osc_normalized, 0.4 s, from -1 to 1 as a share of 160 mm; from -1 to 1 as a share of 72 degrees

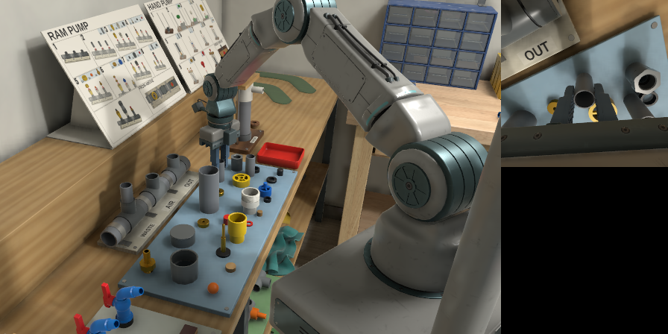R 681 -63 840, 0 0 -100, 22 -98 0, 26. Base. Camera -204 589 1433, 67 -57 -48, -64 -77 4

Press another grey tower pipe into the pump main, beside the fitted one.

[0.003, 0.070, 0.137, 0.000, 0.001, 0.007, 0.98, 0.000, 0.000, 0.000]
